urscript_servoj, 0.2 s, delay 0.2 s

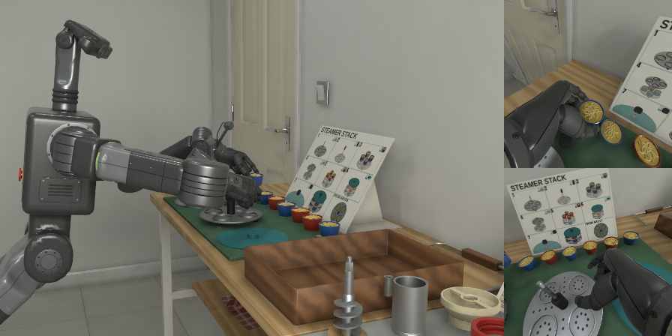R joints 86 48 -90 128 26 -68 135, 512 -78 83, 33 62 -71, 88 -47 1, 43, tips 15 7 124, 15 87 126, 6 44 74, -10 40 65, -22 39 59. L joints 55 33 -36 100 20 -77 98, 657 204 95, 50 -47 -72, -68 -73 0, 32, tips 15 -15 124, 15 -80 125, 6 -44 64, -10 -40 57, -21 -41 52. Torso joints 213. Base. Camera -44 -1500 443, 37 91 -17, 93 -38 0
servoj([1.5022, 0.8396, -1.5648, 2.2277, 0.4505, -1.1885, 2.3598]) # right
rq_move(140) # right
set_thumb([0.015, 0.007, 0.124]) # right
set_index([0.015, 0.087, 0.126]) # right
set_middle([0.006, 0.044, 0.074]) # right
set_ring([-0.010, 0.040, 0.065]) # right
set_little([-0.022, 0.039, 0.059]) # right
servoj([0.9566, 0.5821, -0.6264, 1.7500, 0.3447, -1.3401, 1.7102]) # left
rq_move(170) # left
set_thumb([0.015, -0.015, 0.124]) # left
set_index([0.015, -0.080, 0.125]) # left
set_middle([0.006, -0.044, 0.064]) # left
set_ring([-0.010, -0.040, 0.057]) # left
set_little([-0.021, -0.041, 0.052]) # left
set_torso([0.213])
set_base([0.000, 0.000, 0.0000])

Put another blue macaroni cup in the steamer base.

servoj([1.5463, 1.0139, -1.5477, 2.1044, 0.5645, -1.0371, 2.2452]) # right
rq_move(139) # right
set_ring([-0.010, 0.040, 0.066]) # right
set_little([-0.021, 0.039, 0.059]) # right
servoj([0.9556, 0.5748, -0.6425, 1.9102, 0.4584, -1.3838, 1.6498]) # left
rq_move(210) # left
set_thumb([0.016, -0.028, 0.122]) # left
set_index([0.016, -0.067, 0.124]) # left
set_middle([0.006, -0.045, 0.063]) # left
set_ring([-0.010, -0.042, 0.056]) # left
set_torso([0.214])
set_base([0.000, 0.000, -0.0001])
